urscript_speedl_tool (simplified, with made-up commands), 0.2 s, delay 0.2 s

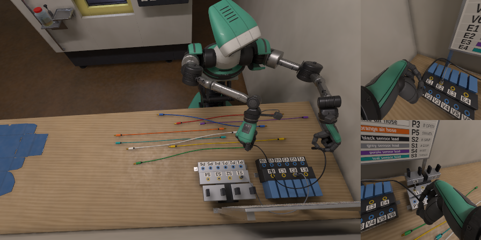R 299 793 250, 37 90 -25, -62 4 -78, 0, tips 16 38 107, 19 51 108, 7 46 62, -10 43 55, -22 42 50. L 591 790 232, -33 87 -37, -77 -2 64, 0, tips 18 -40 107, 19 -52 108, 7 -45 62, -10 -43 56, -22 -42 51. Base. Camera 1003, -4 89 45, 100 5 0

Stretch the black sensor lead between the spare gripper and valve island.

right: speedl(in_tool([0.025, 0.024, 0.112, 0.04, 0.31, -0.13]), a=5)
right: rq_move(255)
right: set_thumb([0.000, 0.000, 0.000])
right: set_index([0.000, 0.000, 0.000])
right: set_middle([0.000, 0.000, 0.000])
right: set_ring([0.000, 0.000, 0.000])
right: set_little([0.000, 0.000, 0.000])
left: speedl(in_tool([0.019, -0.084, 0.107, -0.01, 0.37, 0.05]), a=5)
left: rq_move(255)
left: set_thumb([0.000, 0.000, 0.000])
left: set_index([0.000, 0.000, 0.000])
left: set_middle([0.000, 0.000, 0.000])
left: set_ring([0.000, 0.000, 0.000])
left: set_little([0.000, 0.000, 0.000])
set_base([0.000, 0.000, 0.00])
